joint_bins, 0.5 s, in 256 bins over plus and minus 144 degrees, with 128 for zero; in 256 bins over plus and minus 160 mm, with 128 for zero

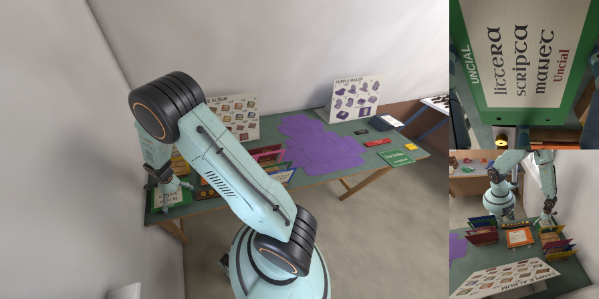R joints -15 38 112 -4 24 75, 428 119 19, 0 0 -100, 54 -84 0, 142, tips 0 -89 142, 77 45 142, -76 44 143. Torso joints 302. Base. Head -43 50. Camera 27 157 731, 47 -45 -76, -69 -73 0

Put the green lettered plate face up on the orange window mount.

128 125 129 128 130 126 255 128 128 128 129 128 128 128 128 128 128 128 128 128 128 128
